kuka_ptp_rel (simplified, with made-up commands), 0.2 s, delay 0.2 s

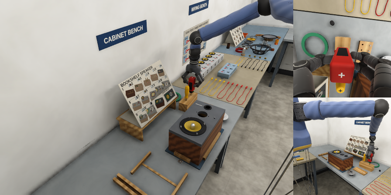R joints 99 65 -123 93 -64 2 -53, 707 -602 164, 1 0 -100, -99 17 -1, 38, tips 0 -31 159, 15 30 160, -15 30 160. Torso joints 901. Base. Camera 437 629 890, 40 -73 -56, -90 -44 -6

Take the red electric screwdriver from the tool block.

PTP_REL {A1 0.09, A2 0.01, A3 0.05, A4 -0.04, A5 -0.13, A6 0.06, A7 -0.05}
GRIP(20.5)
